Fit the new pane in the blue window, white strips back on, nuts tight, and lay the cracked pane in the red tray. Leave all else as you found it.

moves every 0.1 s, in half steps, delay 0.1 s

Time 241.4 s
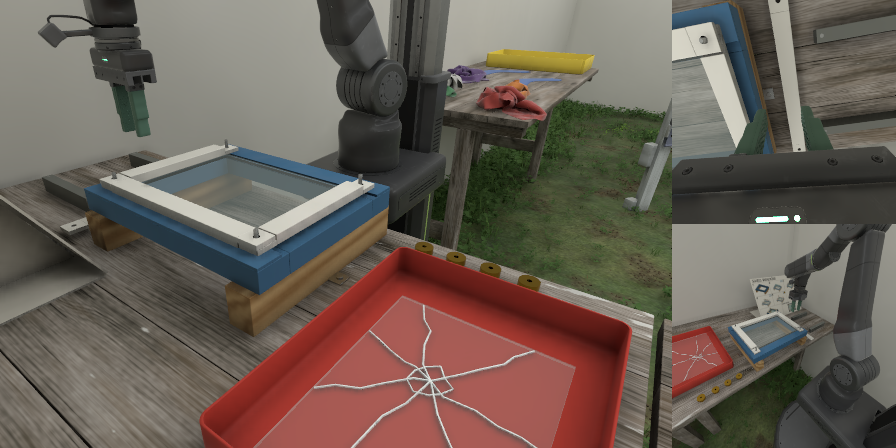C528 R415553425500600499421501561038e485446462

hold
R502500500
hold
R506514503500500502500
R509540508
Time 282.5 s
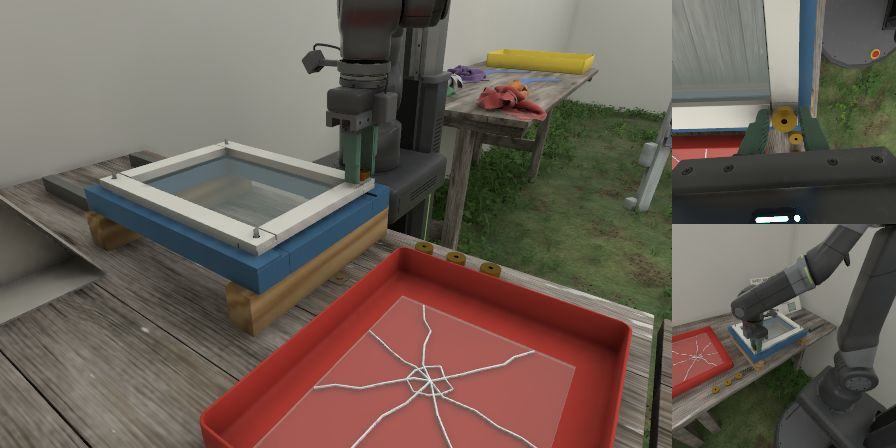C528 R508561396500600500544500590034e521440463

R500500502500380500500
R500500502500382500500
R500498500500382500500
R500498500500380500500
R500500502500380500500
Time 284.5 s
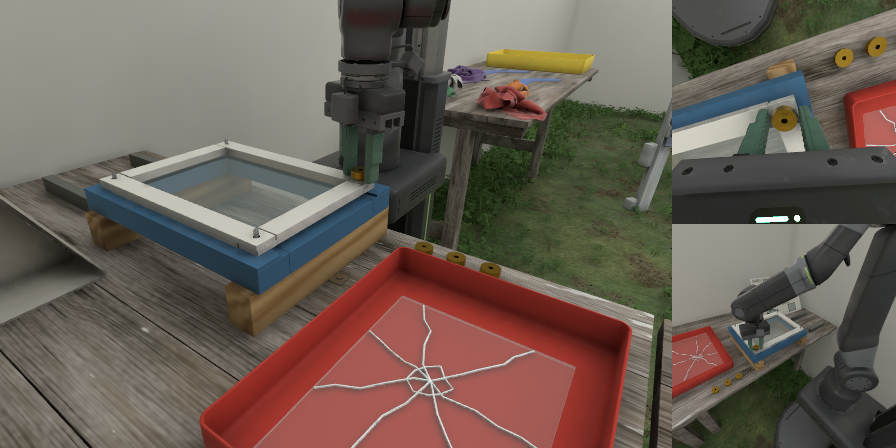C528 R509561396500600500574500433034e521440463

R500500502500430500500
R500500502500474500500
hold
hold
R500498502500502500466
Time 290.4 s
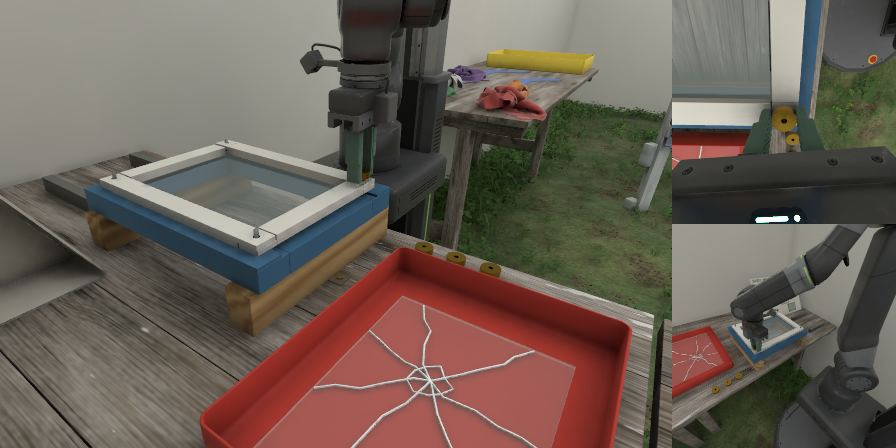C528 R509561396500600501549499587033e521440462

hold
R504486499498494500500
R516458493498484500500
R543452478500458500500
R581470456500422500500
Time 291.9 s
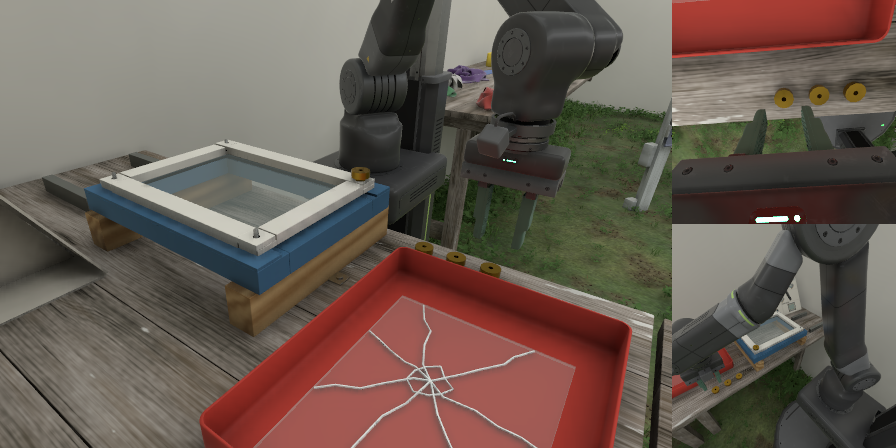C528 R554575371500600501418500557039e542452439

hold
R499500504500500500500
hold
hold
R498522500
R498544500
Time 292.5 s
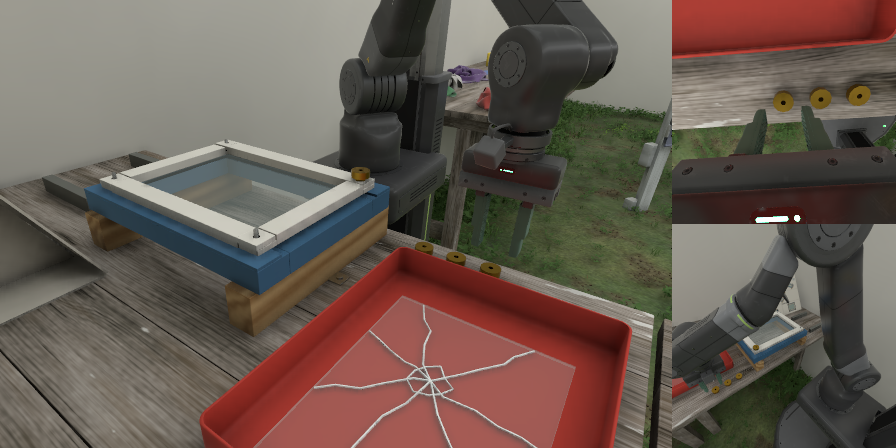C528 R553577371500600500418500557039e542454437

R498550500
R500540500
R500522502
R500506502
hold
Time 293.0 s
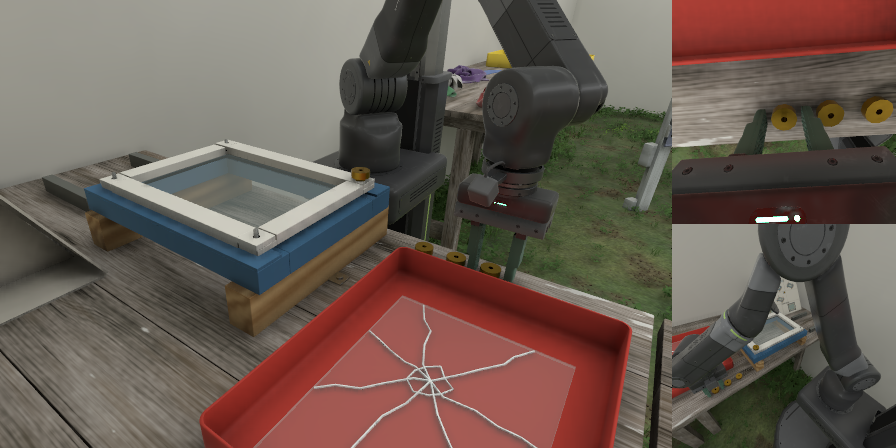C528 R553587371500600500418500557039e545458431

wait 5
R500498502500500500461
hold
hold
R498498502
hold
hold
R500480502
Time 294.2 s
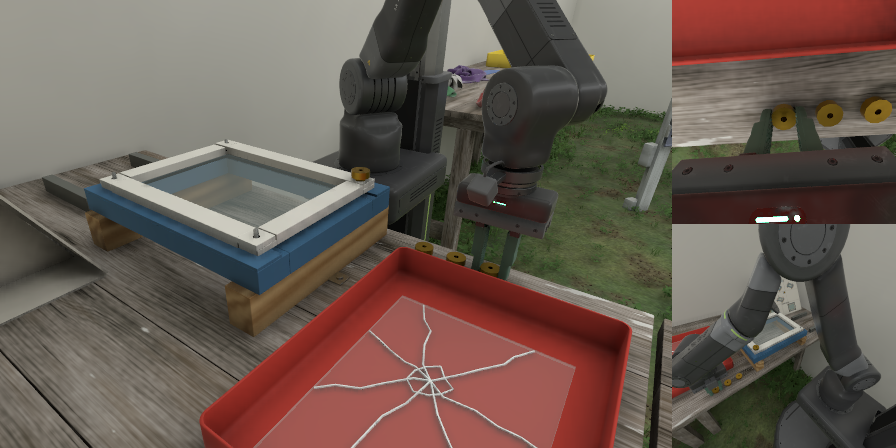C528 R553587371500600500418500557025e545458431

R500450502
R500414502
R498384502500498500500
R482376497500478500500
R457388490500446502500
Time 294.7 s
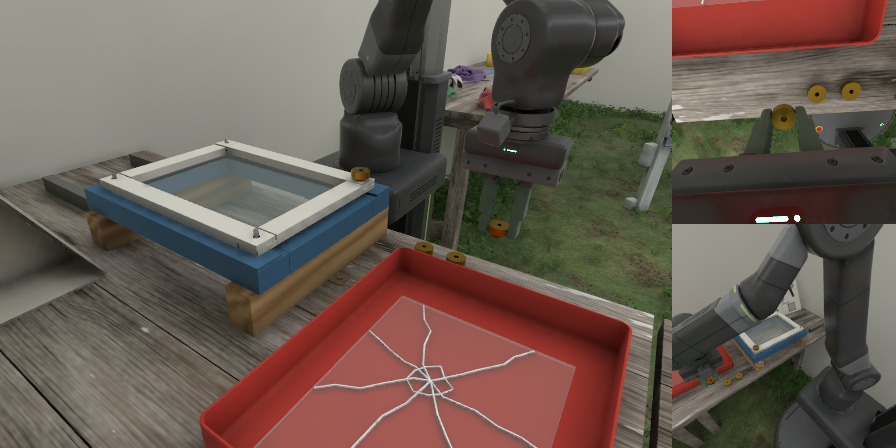C528 R553566371500600500417500555025e541451441

R434422486500418500500
R418460481500400500500
R412488479500392502500
R412496479500390502500
R412498479500388502500
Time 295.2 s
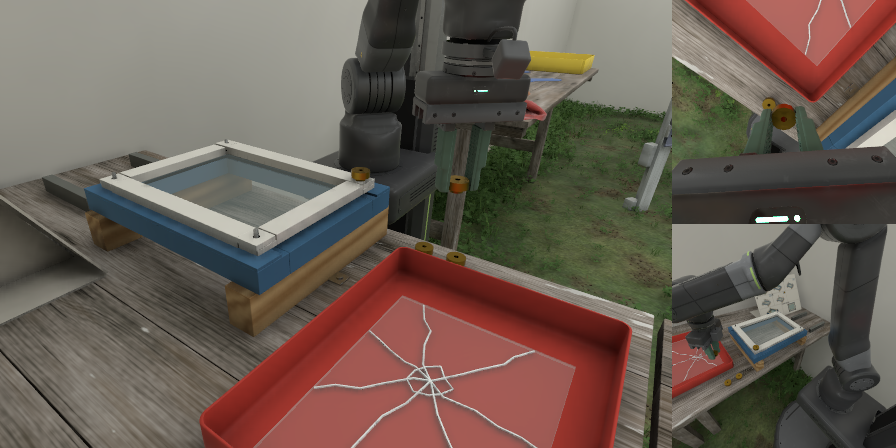C528 R534553366500600500403500475025e531447446

R410498479500388500500
R412500481500388500500
R412498481500388502500
R412498481498388502500
R412498479498390500500
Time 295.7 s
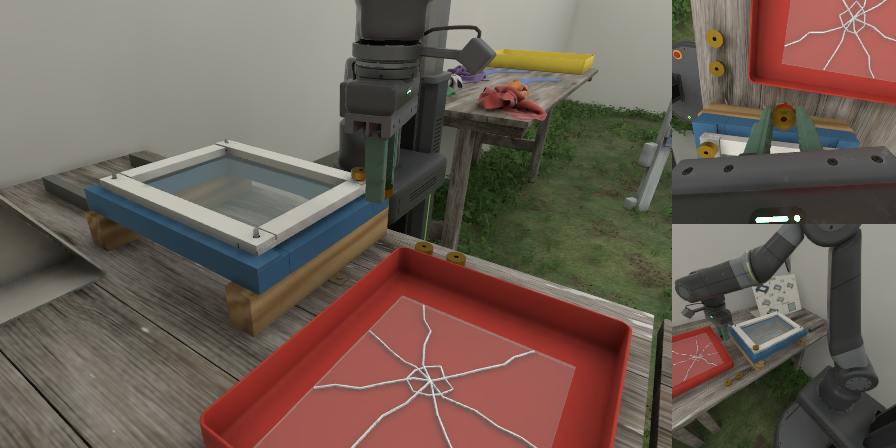C528 R510552360500600500472500404025e523449441

R412498481500390502500
R414498482500388502500
R414498482500388500500
R414498480498392500500
R430508485498410502500
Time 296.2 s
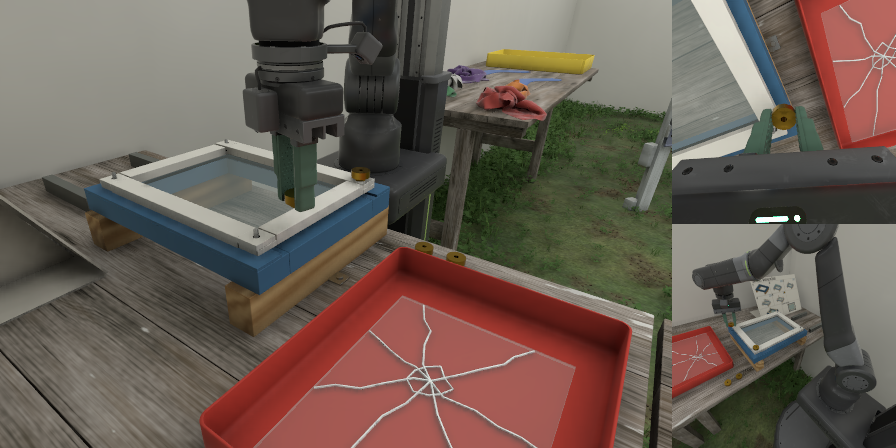C528 R486553354500600500568500427025e513453434

R455526492500440502500
R478528498500468500500
R492514500500488500500
hold
R502498502
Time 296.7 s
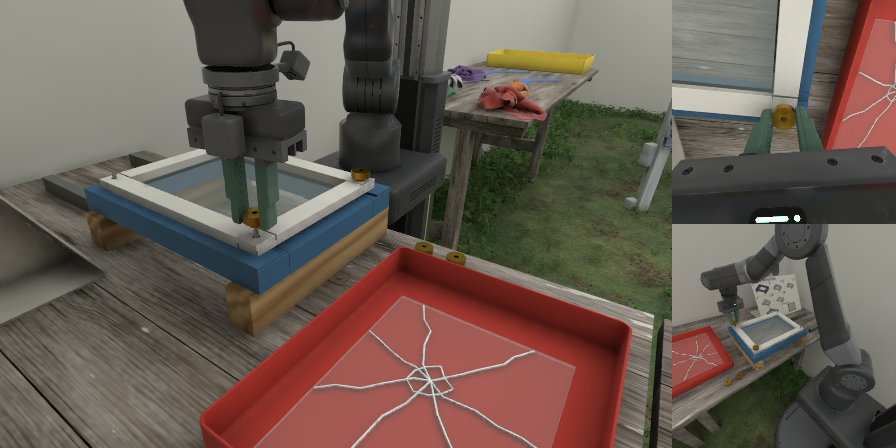C528 R478557352500600500591500458025e508457429

hold
R500500502
R498502502
R498506502
R500506502
R500506502
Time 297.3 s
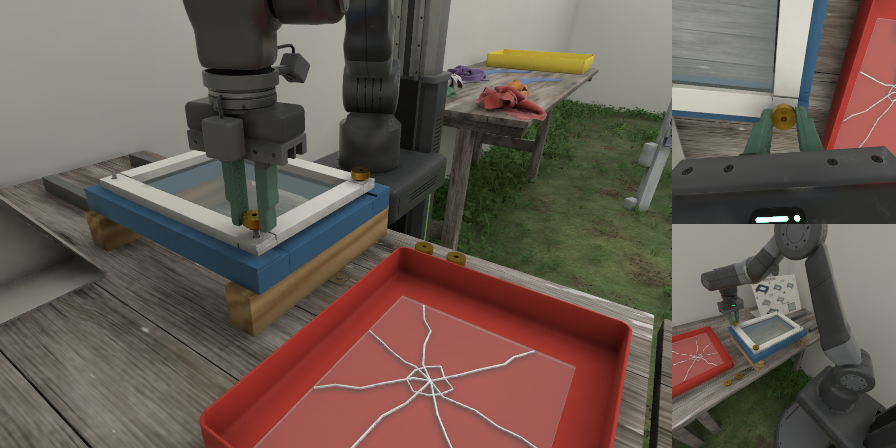C528 R477558351500600500591500458025e508457428

R500506502
R499504504500526500500
R500500502498572500500
R500498502500606500500
R499498504500618500500
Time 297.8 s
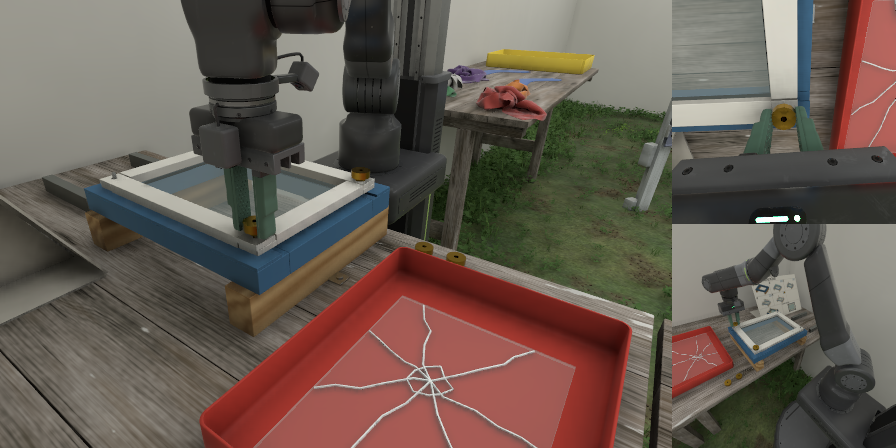C528 R477560352500600500578500437025e507458428

R499498504498620500500
R501498504500620500500
R501498504500618500500
R501498504500618500500
R502498502500620500500
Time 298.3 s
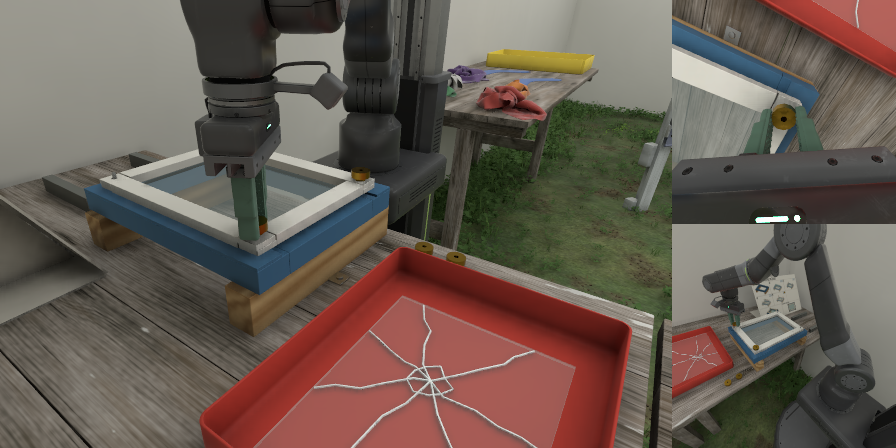C528 R477560352500600500480500402025e507457428

R502498502500620500500
R502498502500620500500
R502498502500620500500
R502498502500618500500
R502498500500618500500
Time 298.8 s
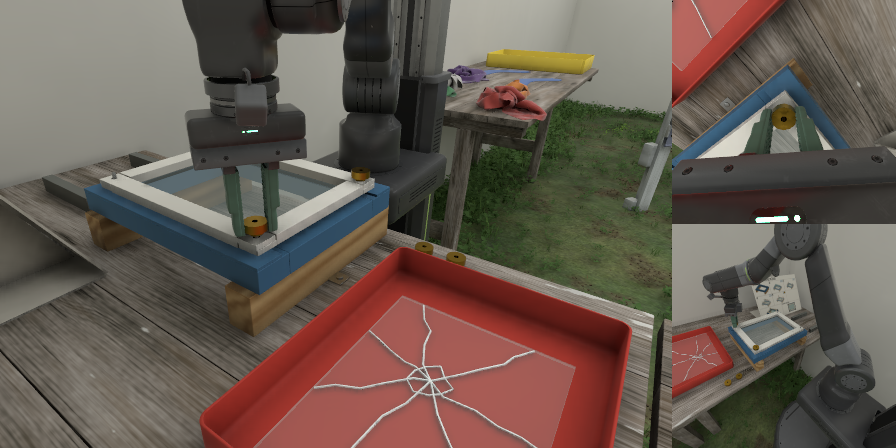C528 R478560352500600500403500475025e507457428

R502498500500620500500
R502498500500620500500
R502498500500620500500
R502498500500618500500
R502498500500618500500
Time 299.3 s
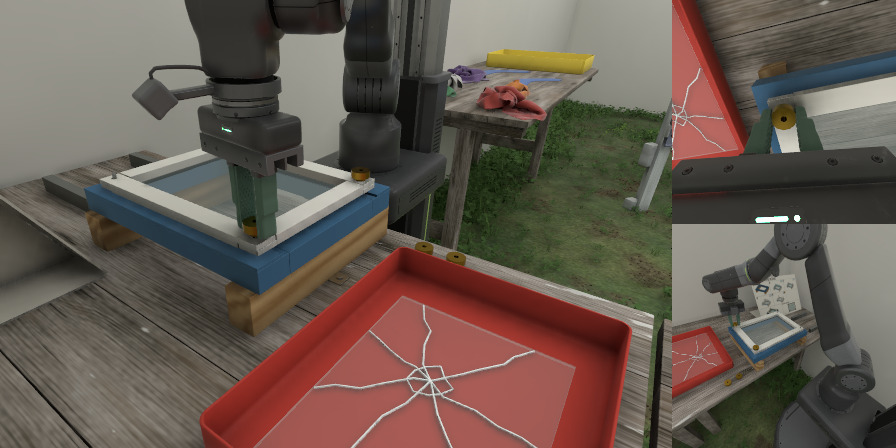C528 R478560352500600500434500576025e508457428

R502498500500620500500
R500498500500620500500
R500498500500620500500
R500498500500620500500
R500498500500618500500
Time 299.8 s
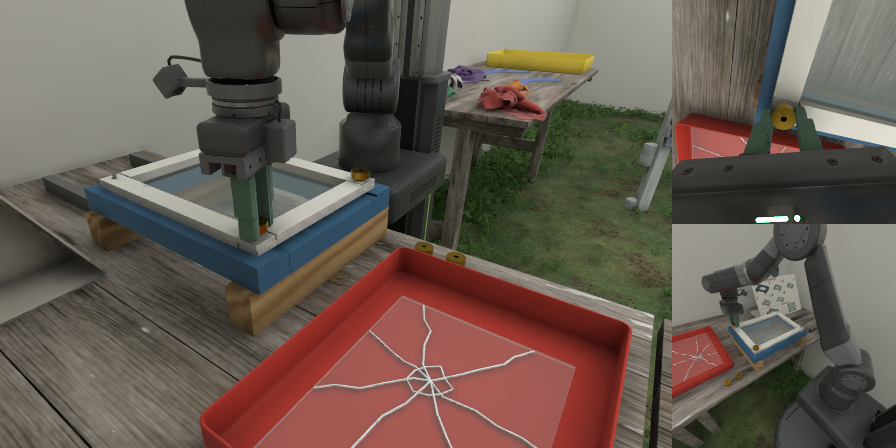C528 R478560352500600500538500592025e508457428

R500498500498618500500
R500498502498620500500
R500498502500594500500
R500498502500546500500
hold
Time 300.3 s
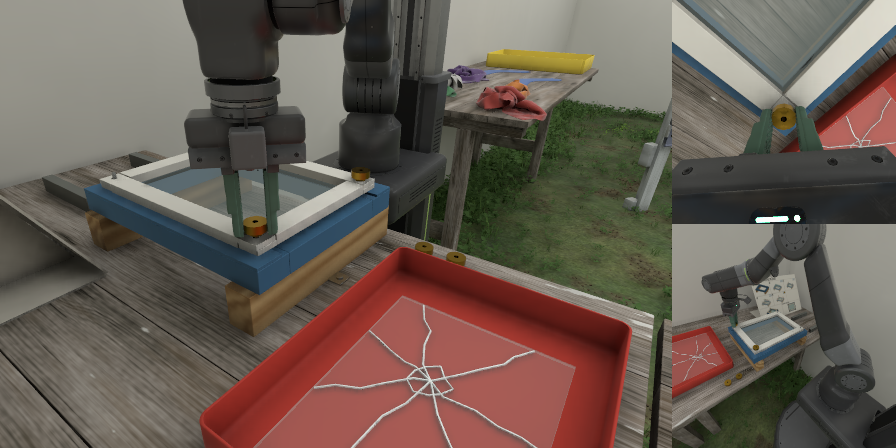C528 R478560352500600500599500514025e508458428

hold
R502498502500500500510
R502498502500500500509
hold
hold
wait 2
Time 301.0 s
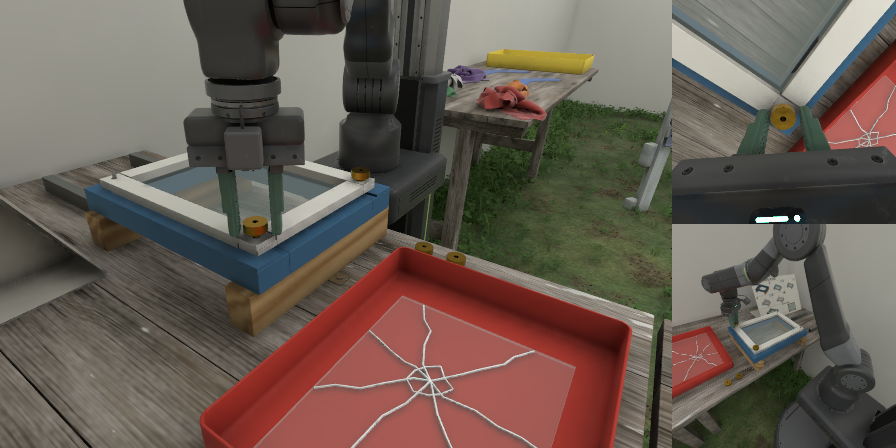C528 R478560351500600500600500509034e508458428

R498500502500492500500
R500500502500450500500
R500498502500406500500
R500498502500384500500
R499498504500380500500
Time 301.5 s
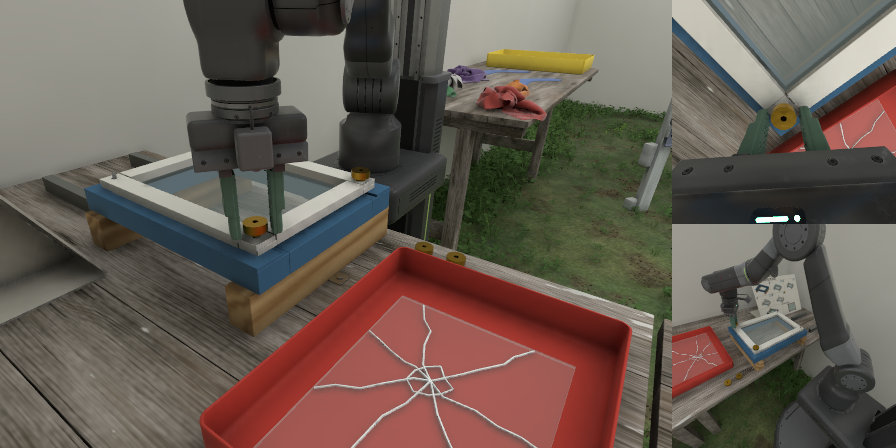C528 R478560351500600500590500543034e508458428

R499498504500380500500
R500498502500380500500
R500498502500380500500
R500498502500380500500
R501498504500380500500
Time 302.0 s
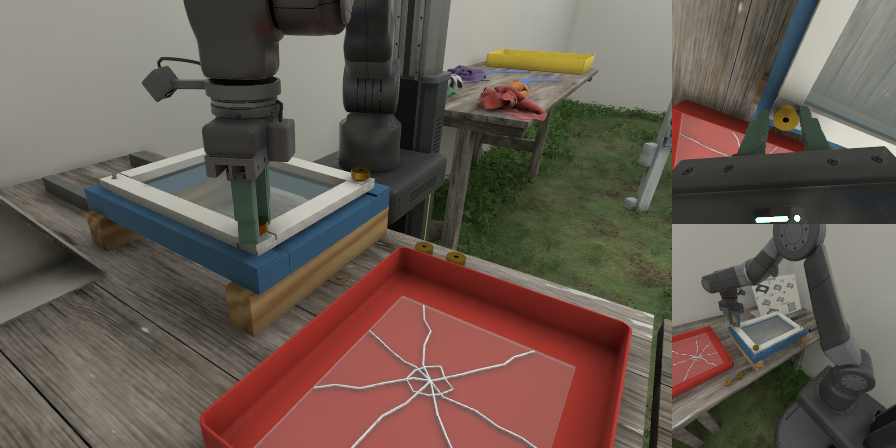C528 R478560351500600500501500600034e508458428

R501498504500380500500
R500498502500380500500
R500498502500380500500
R500498502500380500500
R500498502500380500500
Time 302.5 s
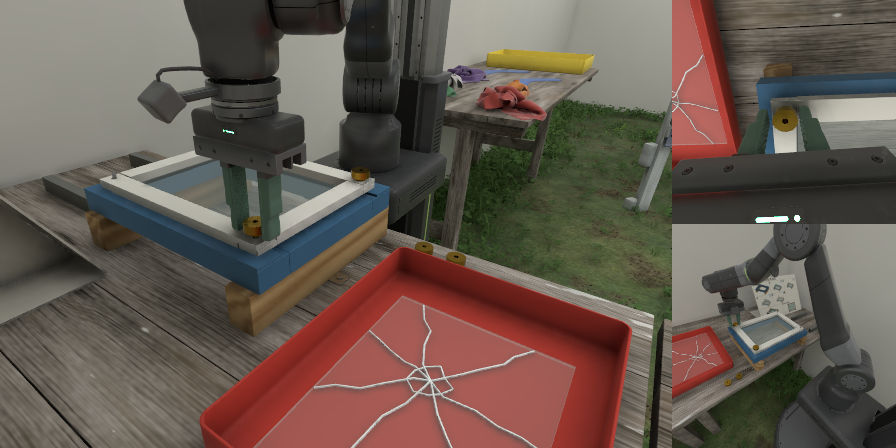C528 R478560352500600500410500545034e508457428

R500498502500380500500
R499500504500380500500
R499498504500380502500
R500498502500380502500
R502498502500380500500
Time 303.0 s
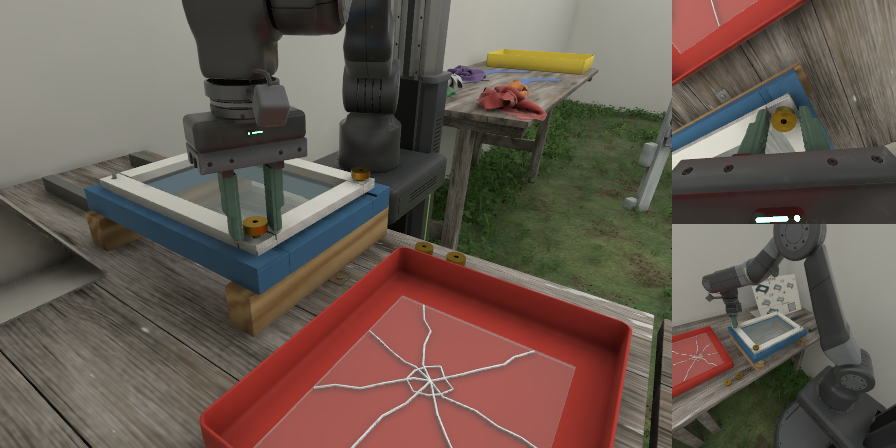C528 R478560352500600500421500439034e508457428

R500498502500380500500
R500498502500380500500
R500498502500380500500
R502500502500380500500
R499498504500388500500
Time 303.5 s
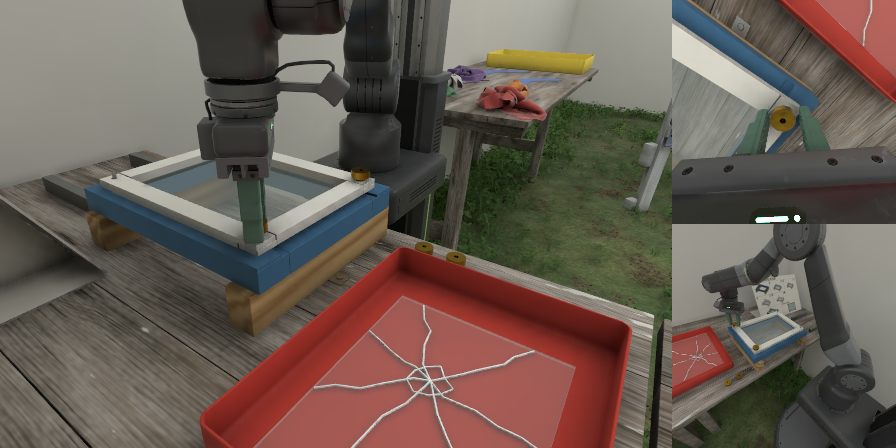C528 R478560352500600500520500402034e508458428

R499498504500430500500
hold
hold
R500498502500500500500
hold
R500498502498500500466
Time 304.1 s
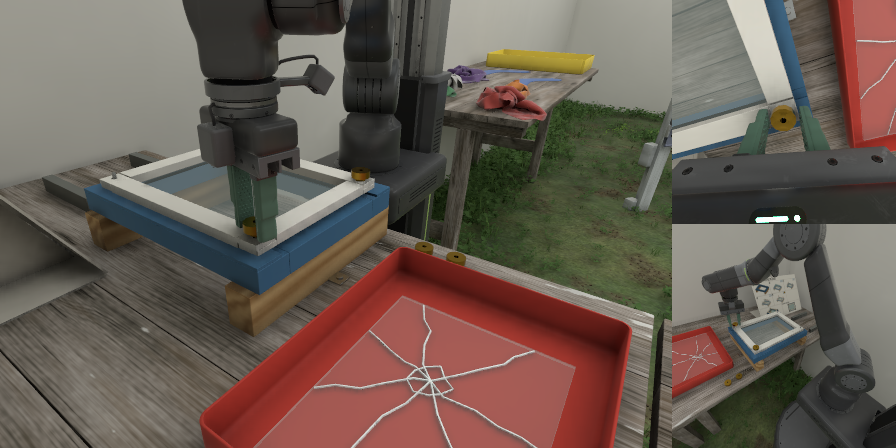C528 R478560352500600500567500426034e508458428

hold
hold
hold
R502498502500508500500
R502498502500550500500
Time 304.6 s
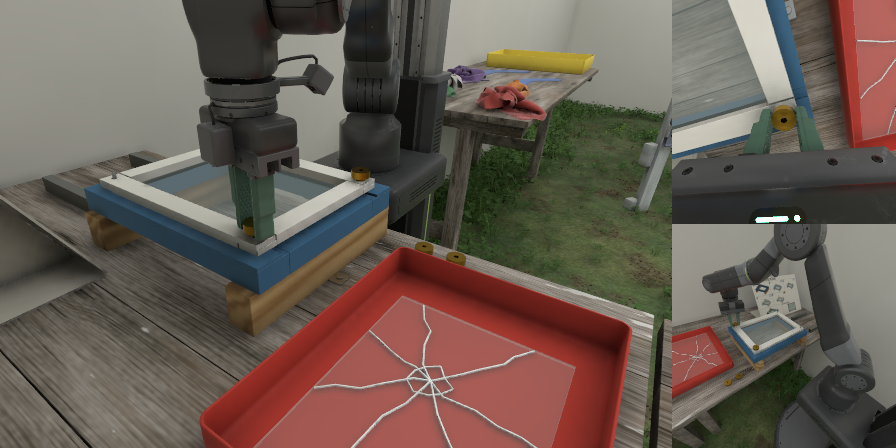C528 R478560352500600500567500426026e507457428

R502498502500594500500
R502498502500616500500
R502498502500620500500
R502498500500620500500
R502498500500620500500
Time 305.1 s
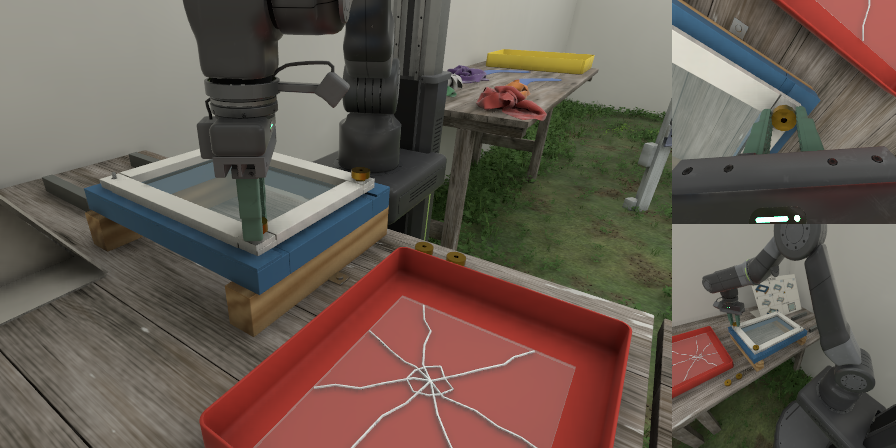C528 R478560352500600500493500400026e508457428

R502498500500620500500
R502498500500620500500
R502500500498620500500
R502500500498620500500
R502498500498620500500
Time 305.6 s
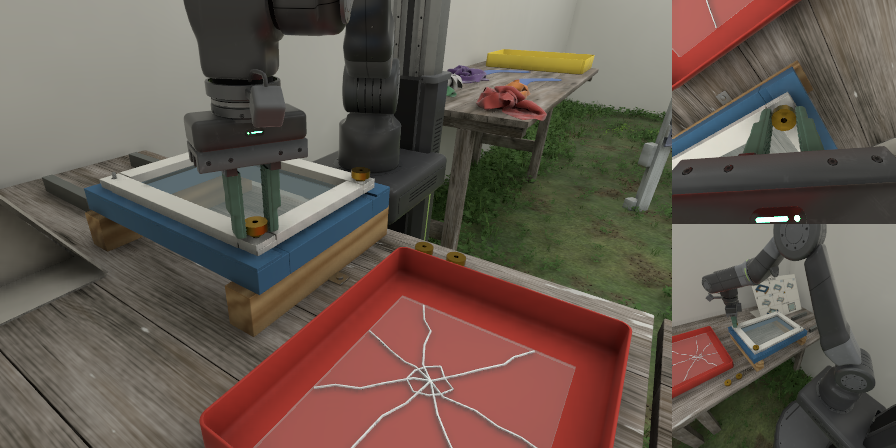C528 R478560352500600500407500462026e508457428

R502498500500620500500
R502498500500620500500
R502498500498620500500
R500498500498620500500
R500500500498620500500
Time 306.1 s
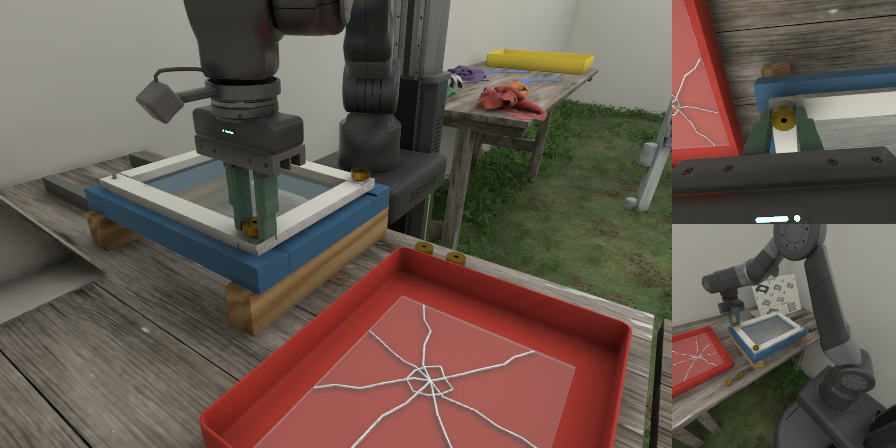C528 R478560352500600500425499567026e508457428

R500498500498620500500
R502498500498620500500
R502498500498620500500
R502498500498620500500
R500500500498620500500
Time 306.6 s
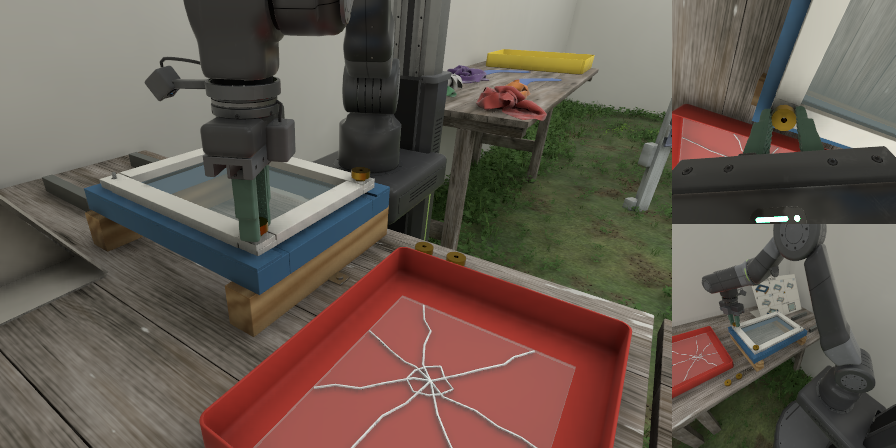C528 R478560352500600500527500596026e508457428

R500500502500620500500
R500500502500620500500
R500498502498612500500
R502498502500570500500
R502498502500526500500
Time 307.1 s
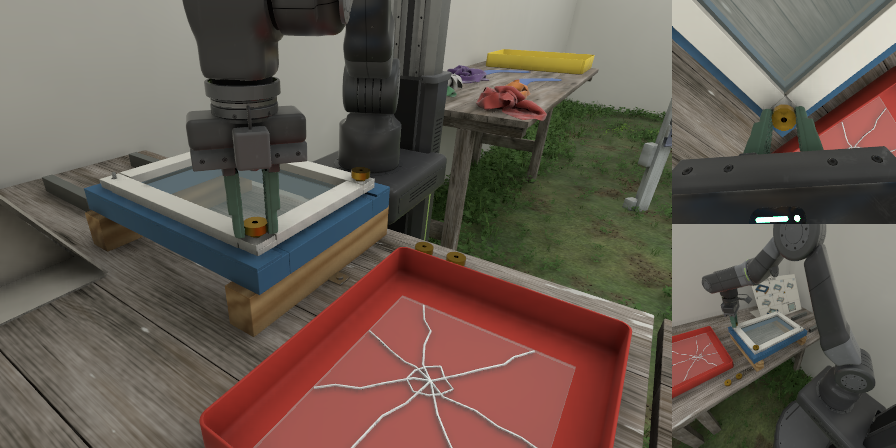C528 R478560352500600500598500520025e508457428

hold
hold
R502498502500500500510
R502498502500500500509
hold
hold
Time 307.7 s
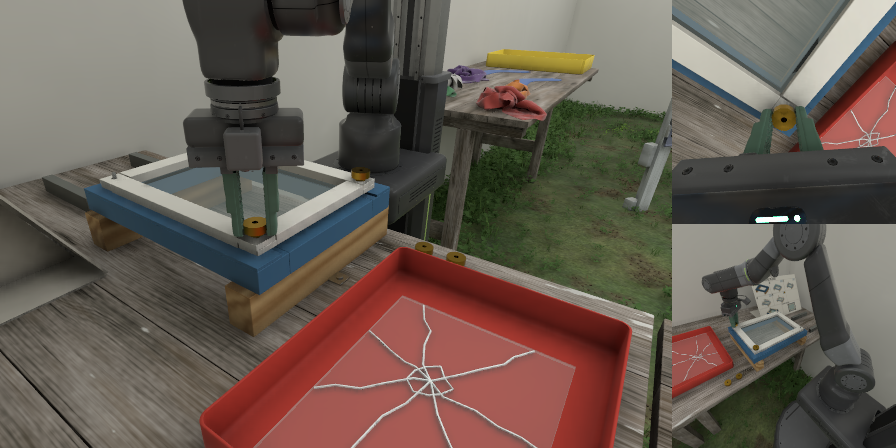C528 R478560352500600500600500509033e508458428

R500500502500492500500
R498500502500450500500
R500498502498406500500
R499498504498384500500
R499498504500380500500
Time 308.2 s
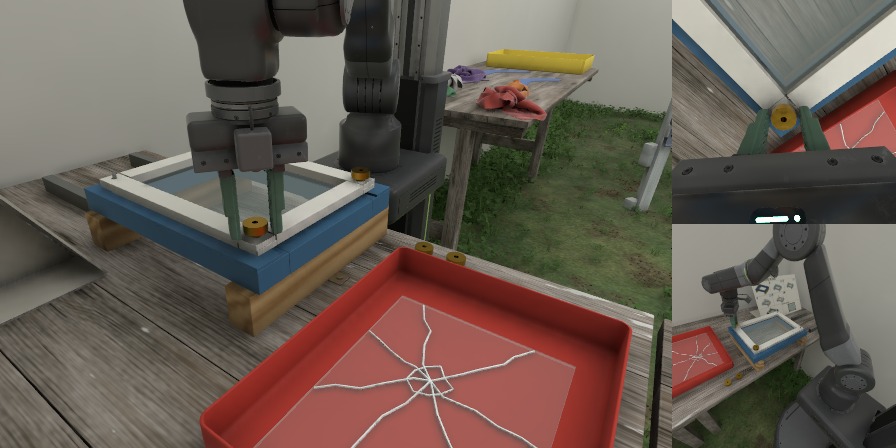C528 R478560352500600500590500543034e508457428

R500498502500380500500
R500498502500380500500
R500498502500380500500
R500498502500380500500
R500498502500380500500
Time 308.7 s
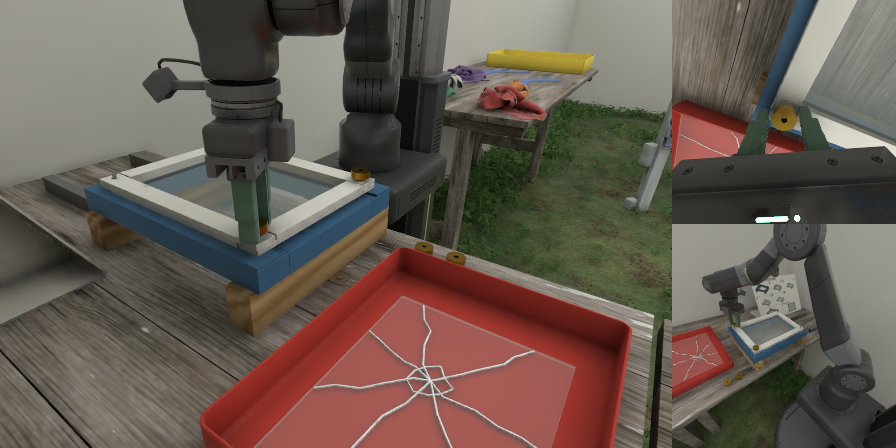C528 R478560352500600500501500600034e508457428

R500498502500380500500
R500498502500380500500
R500498502500380500500
R501498504500380500500
R501500504500380500500
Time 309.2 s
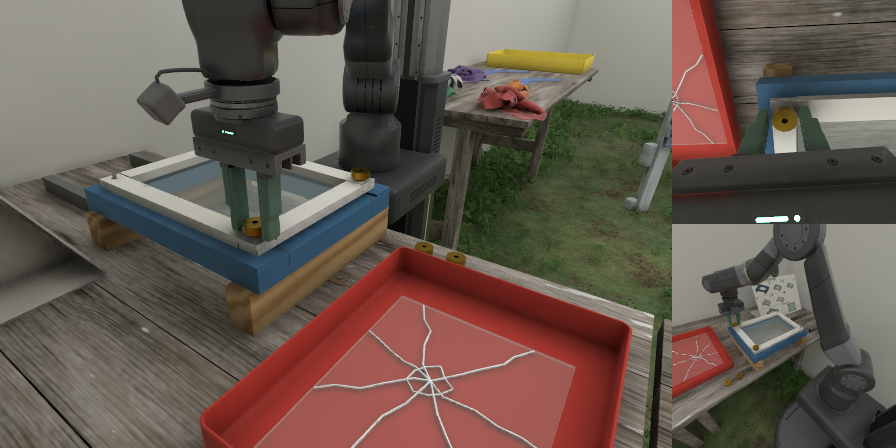C528 R478560352500600500411500545034e507458428

R500498502500380500500
R500498502500380502500
R500498502500380502500
R500498502500380500500
R500498502500380500500
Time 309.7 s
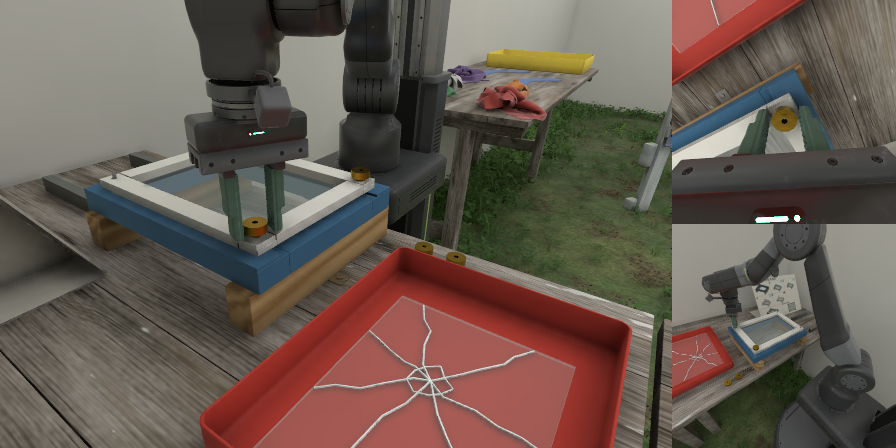C528 R478560352499600500421500439034e508457428

R500500502500380500500
R502498502500380500500
R500498502500380500500
R500498502500380500500
R500498502500388500500
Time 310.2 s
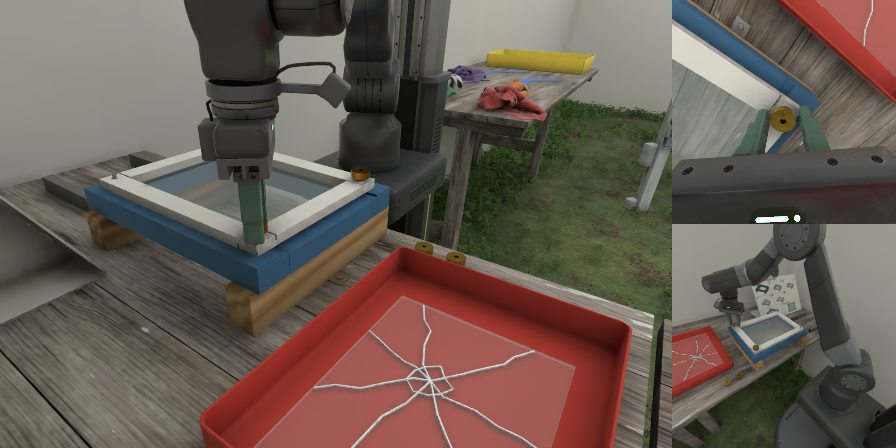C528 R478560352500600500520500402034e508457428

R500498502500430500500
R499498504500474500500
hold
hold
R500498502498502500466
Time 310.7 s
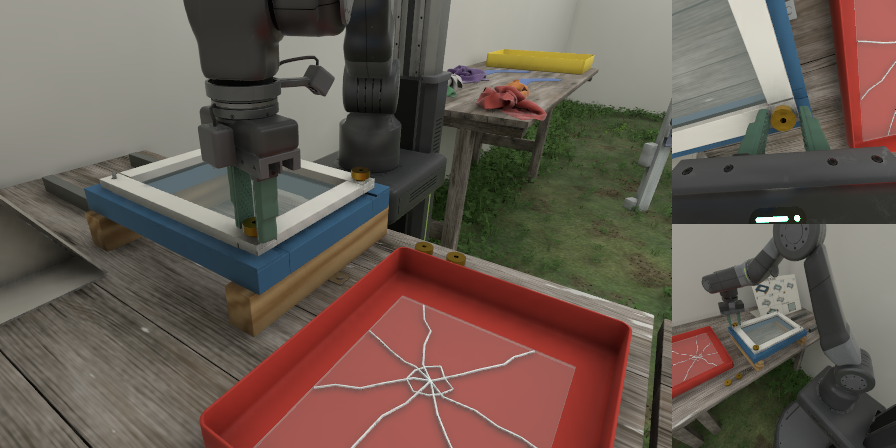C528 R478560352500600500568501426034e508458428

hold
R500498502500500500500
hold
R502498500500508500500
R502498500500550500500
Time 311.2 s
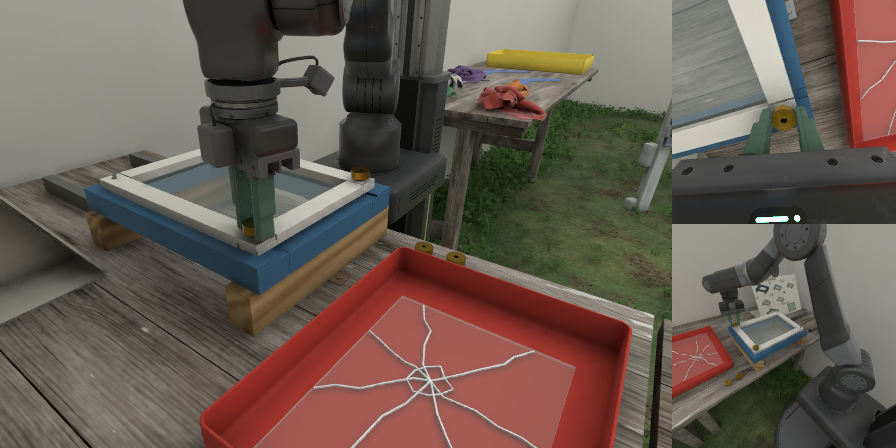C528 R478560352500600500567500426026e508457428

R502498502500594500500
R502498502500616500500
R502498502500620500500
R502498500500620500500
R502498500500620500500
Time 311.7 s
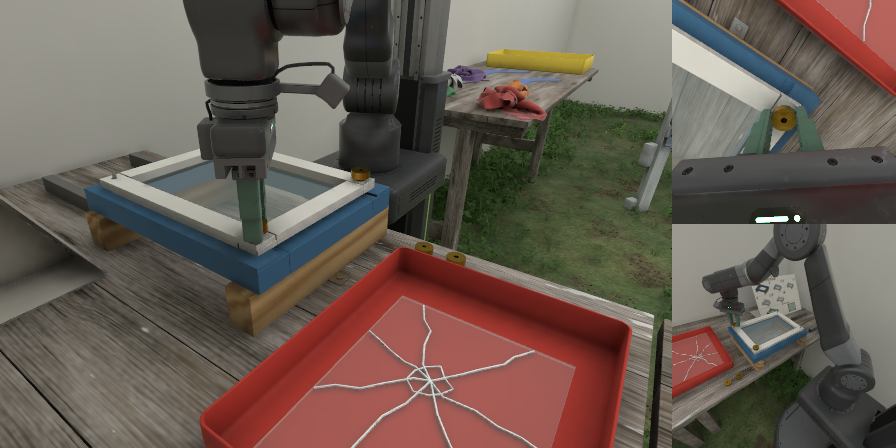C528 R478560352500600500494500400026e508457428

R502498500498620500500
R502498500498620500500
R502498500500620500500
R502498500500620500500
R502498500498620500500
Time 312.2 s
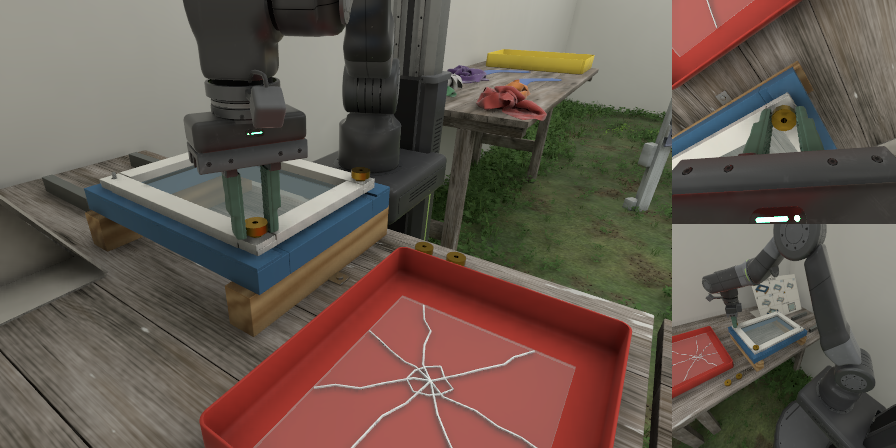C528 R478560352500600500408500462026e508458428

R502498500498622500500
R502498500498622500500
R502498500500620500500
R502498500500620500500
R502498500498620500500
